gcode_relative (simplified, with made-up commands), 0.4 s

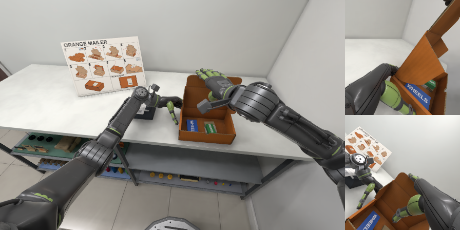R 510 -61 1016, 42 16 -89, 84 29 45, 96, tips 15 5 124, 26 144 96, 5 153 102, -18 145 97, -38 123 85. L 571 12 858, -41 -70 -59, -86 50 0, 96, tips 15 13 122, 21 -107 124, 3 -108 125, -13 -108 121, -28 -105 101. Base. Head 7 46. Camera 103 9 1337, 69 8 -72, 12 -99 0

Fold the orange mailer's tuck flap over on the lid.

T1 G91 G1 X-35.3 Y0.5 Z-15.9 A0.9 B-3.5 C0.0 S96.0
T1 M100 (index) 1.6 8.6 -11.7
T1 M100 (little) -0.1 -0.7 1.4
T2 G91 G1 X0.3 Y0.0 Z-0.2
